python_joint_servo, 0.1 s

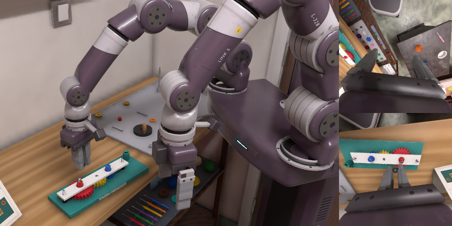R joints -6 44 24 72 0 41 57, 529 -138 110, -1 -1 -100, 77 64 -1, 17. L joints -4 11 16 118 0 35 4, 378 169 233, 0 0 -100, 0 100 0, 94. Torso joints 733. Base. Camera 623 717 743, -33 -81 -48, -93 36 5
right.servo_j([-0.111, 0.772, 0.411, 1.252, -0.006, 0.719, 0.993])
right.gripper.move(0.017)
left.servo_j([-0.064, 0.194, 0.274, 2.062, -0.003, 0.611, 0.067])
left.gripper.move(0.094)
torso.move(0.733)
base.move(0.000, 0.000, 0.000)

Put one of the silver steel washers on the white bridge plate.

right.servo_j([-0.156, 0.983, 0.303, 1.019, 0.000, 0.837, 1.033])
right.gripper.move(0.000)
left.servo_j([-0.064, 0.194, 0.273, 2.062, -0.002, 0.613, 0.065])
